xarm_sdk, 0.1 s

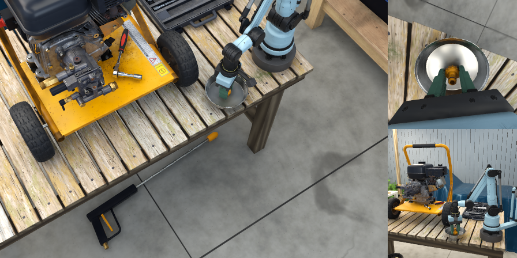R 140 214 31, 0 0 -100, 27 96 0, 33. Camera 100 1165 1459, 7 -48 -88, -98 -21 3
arm.set_servo_cartesian([140.1, 214.5, 31.5, -179.9, -0.2, 164.3])
arm.set_gripper_position(297)

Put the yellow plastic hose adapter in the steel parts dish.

arm.set_servo_cartesian([139.5, 213.8, 27.8, -179.9, -0.2, 164.3])
arm.set_gripper_position(3)
